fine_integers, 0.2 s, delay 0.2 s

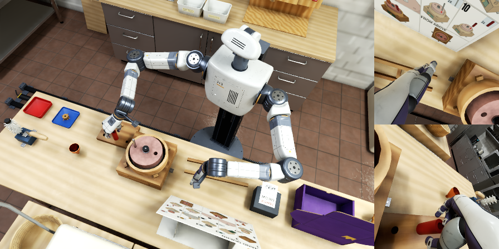R 568 -419 929, -5 -17 -98, 97 -26 0, 29, tips 15 17 124, 15 77 125, 6 44 74, -10 40 66, -22 39 60. L 534 34 1038, -16 -89 -42, -8 -41 91, 29, tips 56 -104 74, 27 -144 97, 5 -153 102, -18 -145 97, -39 -123 85. Base. Camera 937 243 2134, -46 -26 -85, -55 83 4
56810,-41884,92937,24013,18456,-2145,2872,1486,1661,12422,1507,7708,12527,639,4357,7441,-985,4024,6621,-2163,3926,5968,53370,3443,103782,19998,-1794,-1140,2925,5559,-10416,7387,2656,-14374,9704,456,-15308,10196,-1753,-14499,9748,-3946,-12283,8523,0,0,0

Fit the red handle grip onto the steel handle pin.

56808,-41857,92846,24021,18445,-2136,2041,1486,2261,12422,1507,7208,12527,638,4358,7475,-989,4026,6669,-2147,3935,5971,53358,3453,103772,19997,-1795,-1141,2904,5612,-10336,7471,2652,-14382,9715,460,-15310,10192,-1799,-14464,9809,-3940,-12273,8535,1,-2,-4
